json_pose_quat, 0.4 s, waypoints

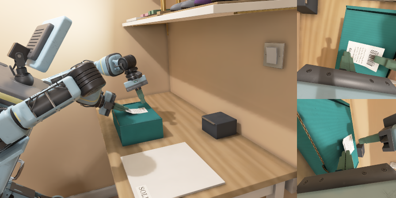R 550 49 121, 88 -2 -47, 47 -1 88, 0. L 645 56 147, 24 -23 -94, -97 3 -25, 0. Base. Camera 374 -1034 504, 25 92 -30, 95 -29 -9
{"right": {"position": [0.550, 0.049, 0.121], "rotation": [0.368, 0.613, 0.601, 0.357], "gripper": 0.000}, "left": {"position": [0.645, 0.056, 0.147], "rotation": [0.009, -0.675, 0.718, -0.168], "gripper": 0.000}, "base": [0.000, 0.000, 0.000]}

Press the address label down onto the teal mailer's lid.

{"right": {"position": [0.549, 0.050, 0.120], "rotation": [0.368, 0.611, 0.602, 0.359], "gripper": 0.001}, "left": {"position": [0.643, 0.043, 0.114], "rotation": [0.003, -0.676, 0.718, -0.169]}}
